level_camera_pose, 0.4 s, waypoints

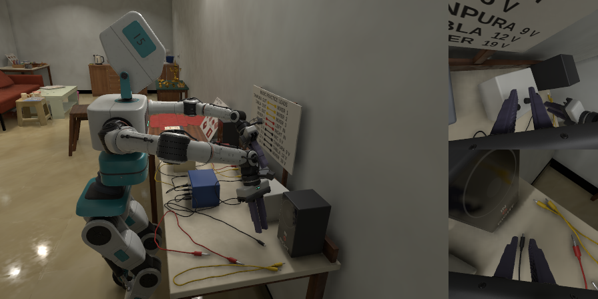R 160 625 838, 24 93 -27, -74 0 -67, 23. L 194 494 1110, 45 65 -62, 8 -72 -69, 23. Base. Camera 696, 1 36 93, 100 -4 0
R540656459524593473426500433023 L549623528545565438508428431023 B500500500

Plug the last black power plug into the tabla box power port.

R540670459524593473426500433023 L549624528
